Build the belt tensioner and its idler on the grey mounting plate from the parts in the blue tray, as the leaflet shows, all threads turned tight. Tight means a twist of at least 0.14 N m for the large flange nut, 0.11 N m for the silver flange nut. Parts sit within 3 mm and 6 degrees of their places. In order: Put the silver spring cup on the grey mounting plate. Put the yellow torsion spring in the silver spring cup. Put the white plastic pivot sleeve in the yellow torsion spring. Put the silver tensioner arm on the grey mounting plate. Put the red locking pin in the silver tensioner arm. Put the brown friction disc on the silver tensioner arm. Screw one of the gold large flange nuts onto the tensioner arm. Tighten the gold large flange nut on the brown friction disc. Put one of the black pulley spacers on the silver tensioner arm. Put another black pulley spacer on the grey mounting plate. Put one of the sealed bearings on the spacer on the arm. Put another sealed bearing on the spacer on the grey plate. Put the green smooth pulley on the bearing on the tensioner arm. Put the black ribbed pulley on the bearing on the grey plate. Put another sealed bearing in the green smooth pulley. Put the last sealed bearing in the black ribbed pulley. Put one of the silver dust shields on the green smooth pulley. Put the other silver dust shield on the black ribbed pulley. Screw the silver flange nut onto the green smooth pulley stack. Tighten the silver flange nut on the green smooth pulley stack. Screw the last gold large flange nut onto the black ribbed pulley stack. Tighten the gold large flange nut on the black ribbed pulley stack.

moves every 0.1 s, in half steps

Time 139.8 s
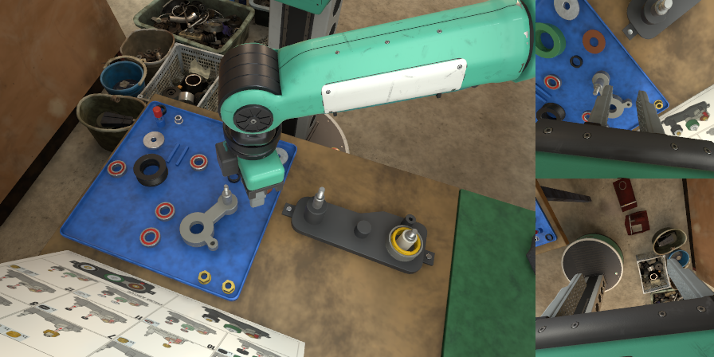C558 R391581424500600499411501545110e359564503 L497630325501600501539500408032e586550333

L415532514500446502500
L444530510500450502500
L472524506498458502500
L493514503498474502500
hold
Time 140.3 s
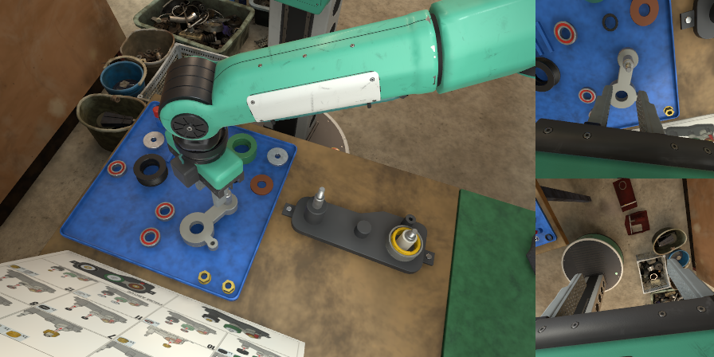C558 R391581424500600499411501545110e359564503 L483637327500600500572500430032e571552331

hold
hold
hold
hold
L504498499
L506498499
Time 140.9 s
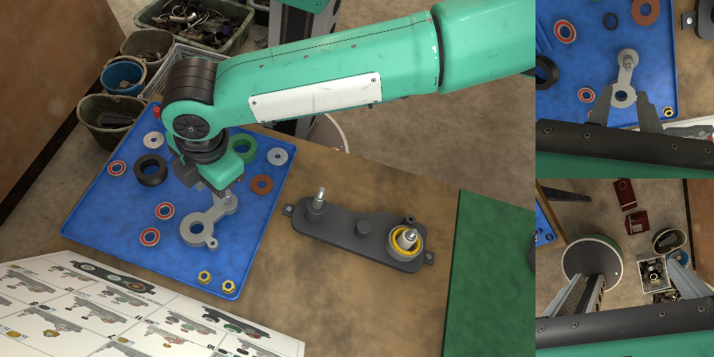C558 R391581424501600499411501545110e359564503 L483637327500600500572500431032e572552331

hold
hold
hold
L502508500
L502520502
L503536503e489516495
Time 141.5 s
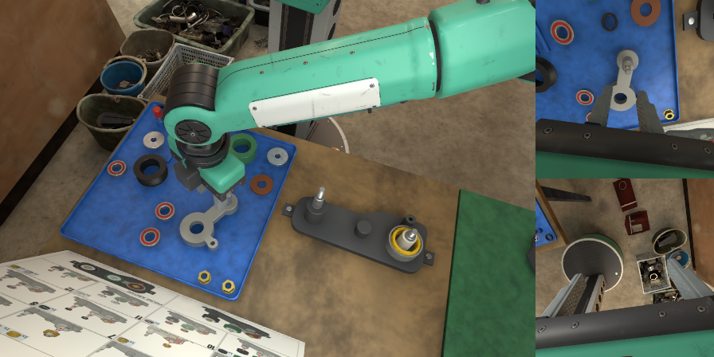C558 R391581424500600499411501545110e359564503 L483640327500600500572500431032e571553331

L503546503e485520495
L503554503e483526494
L503554503
L502546500500500500500
L502538500
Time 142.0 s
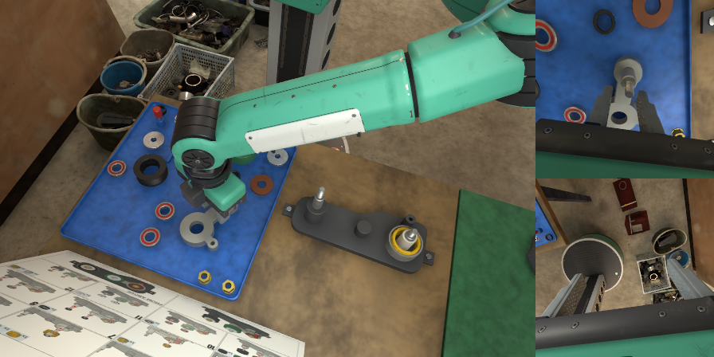C558 R391581424500600499411501545110e359564503 L483653327500600500572500431032e569559329

L502526500
L503516503
hold
L502500500
L502498500500500500467
